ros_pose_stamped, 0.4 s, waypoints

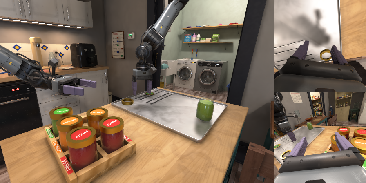R 241 3 173, 66 75 -10, 75 -66 0, 94. L 194 297 98, 0 0 -100, -15 -99 0, 76. Base. Camera 809 -109 330, -81 50 -30, 52 86 1
right_pose: {position: {x: 0.2407, y: 0.0035, z: 0.1728}, orientation: {x: -0.675, y: -0.305, z: -0.611, w: 0.277}}
right_gripper: {position: 0.0937}
left_pose: {position: {x: 0.1937, y: 0.2969, z: 0.0980}, orientation: {x: -0.997, y: 0.078, z: 0.001, w: 0.001}}
left_gripper: {position: 0.0759}
base: {forward: 0.0000, left: 0.0000, turn_left: 0.000}

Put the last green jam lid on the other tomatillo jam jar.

right_pose: {position: {x: 0.2405, y: 0.0034, z: 0.1731}, orientation: {x: -0.675, y: -0.305, z: -0.612, w: 0.277}}
left_pose: {position: {x: 0.0995, y: 0.4003, z: 0.0688}, orientation: {x: -0.962, y: 0.274, z: -0.001, w: 0.001}}
